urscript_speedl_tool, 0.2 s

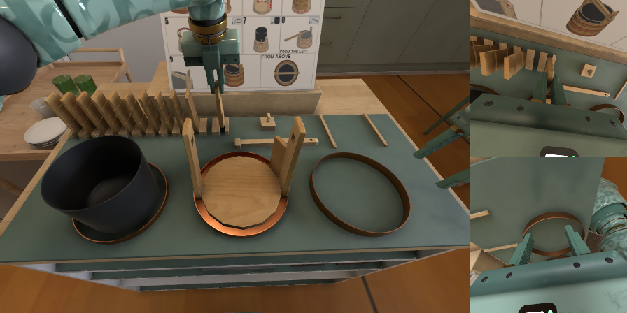R 385 310 219, -33 94 -1, 4 0 -100, 60. L -44 267 425, 4 99 11, 100 -4 3, 9. Base. Camera 413, 0 78 62, 100 0 0

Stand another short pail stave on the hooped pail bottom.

speedl(in_tool([0.000, 0.000, 0.000, 0.00, 0.00, 0.00]), a=5) # right
rq_move(116) # right
speedl(in_tool([-0.018, 0.033, -0.090, 0.04, 0.02, -0.42]), a=5) # left
rq_move(255) # left
set_base([0.000, 0.000, 0.00])
